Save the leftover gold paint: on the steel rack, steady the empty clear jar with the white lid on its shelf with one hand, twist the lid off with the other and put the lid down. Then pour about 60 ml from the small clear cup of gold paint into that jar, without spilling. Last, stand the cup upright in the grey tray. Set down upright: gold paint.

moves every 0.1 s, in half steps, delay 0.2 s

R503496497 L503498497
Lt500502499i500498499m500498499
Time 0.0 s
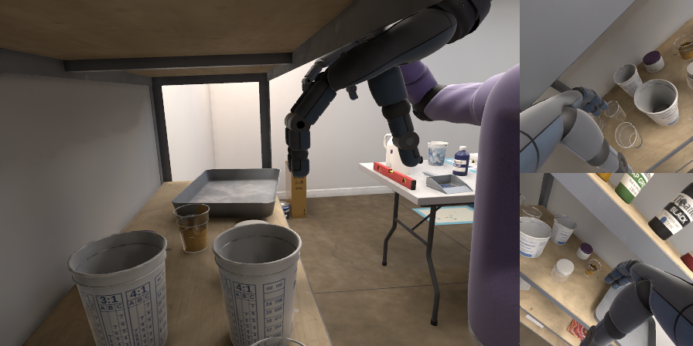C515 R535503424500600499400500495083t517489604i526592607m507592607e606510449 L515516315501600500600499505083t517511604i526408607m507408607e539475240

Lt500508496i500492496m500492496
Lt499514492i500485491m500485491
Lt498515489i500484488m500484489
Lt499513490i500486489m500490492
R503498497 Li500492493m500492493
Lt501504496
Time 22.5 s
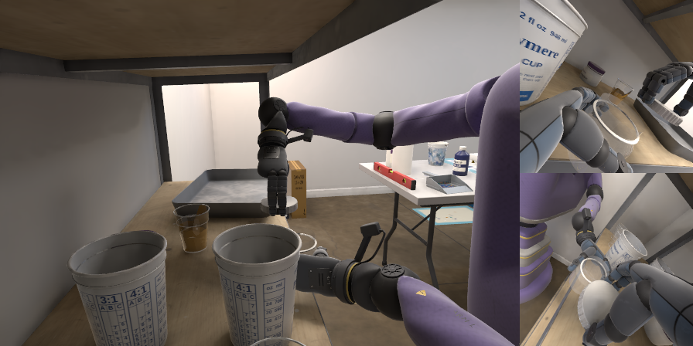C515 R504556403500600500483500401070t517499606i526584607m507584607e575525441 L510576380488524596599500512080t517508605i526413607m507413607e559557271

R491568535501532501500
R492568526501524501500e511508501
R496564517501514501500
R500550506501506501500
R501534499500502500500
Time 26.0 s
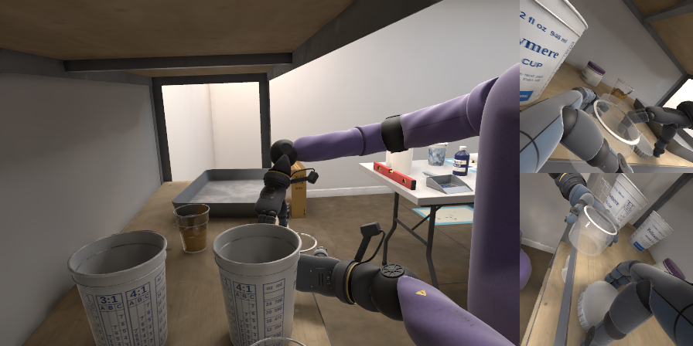C515 R501580412500600500451500413083t517489604i526593606m507593606e582527442 L510576380488524596599500512081t517510604i526414607m507414607e559557271

R518460463500534500500
R519462459499538501500
R516462456499538501500
R514462455499538501500
R509460454499538501500
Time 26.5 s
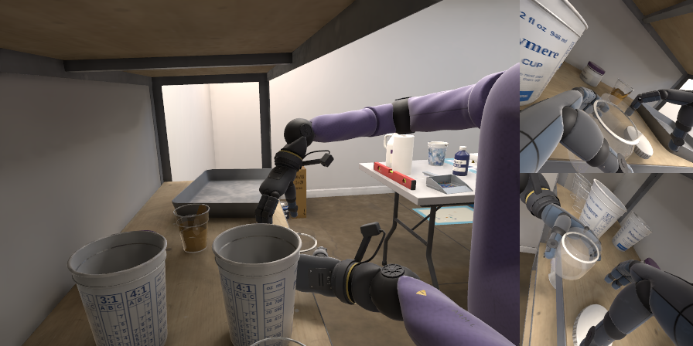C515 R504567405500600500430500429083t517489604i526592606m507592606e588516447 L510576380488524596599500512081t517510604i526414607m507414607e559557271

R507462451499536499500
R505466449499538499500
R507472448500538500500
R508480449500538500500
R510492451499538501500
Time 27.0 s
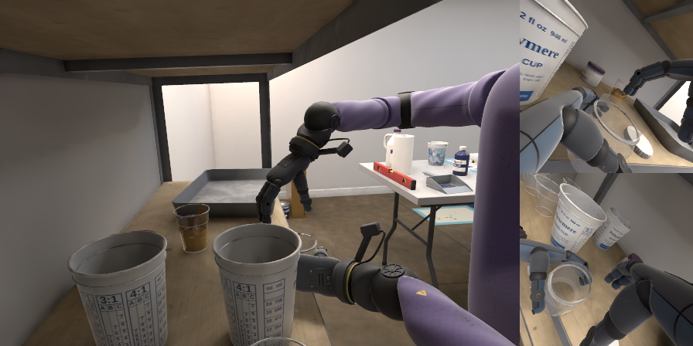C515 R507557393500600500409501458083t517489604i526592606m507592606e588515447 L510576380488524596599500512081t517510604i526414607m507414607e559557271

R512508454499536501500
R512522460500530500500
R507532472500520500500
R505538488
R504530496
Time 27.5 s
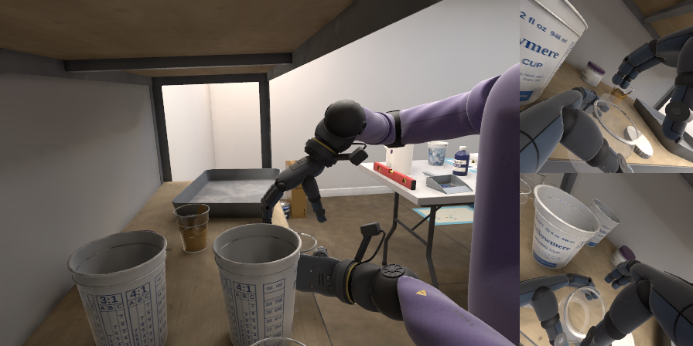C515 R509558381500600500400500491083t517489604i526592606m507592606e579527442 L510576380488524596599500512081t517510604i526414607m507414607e559557271

R503512500
R501500499
hold
Rt500501500i500499500m500499500 Lt500474504i500525499
Rt500511501i500488500m500488500 Lt500488503i500512501m500507501
Rt500512501 Lt500501500i500499500m500499500
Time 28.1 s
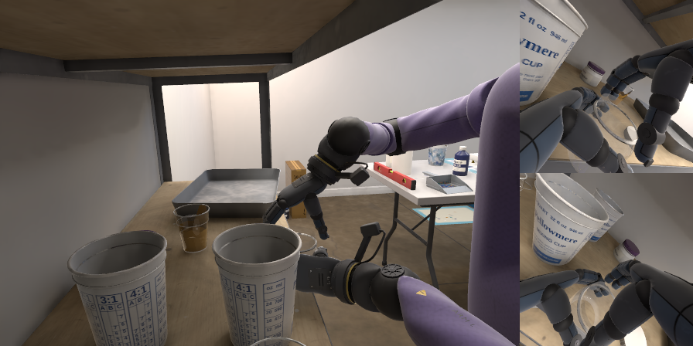C515 R510564379500600500400500495083t517489604i526592606m507592606e579530441 L510576380488524596599500512081t517510604i526414607m507414607e559557271

Rt500508501i500488500m500488500 Lt500503499i500498500m500498500
Rt500506500i500495500m500495500 Lt500504498i500496500m500496500
Rt500501500i500495500m500501500 Lt499507496i500489495m500489495
Rt500509501m500498500 Lt502510494i500488495m500489495
Rt500521500i500487499m500493500 Lt500505497i500492496
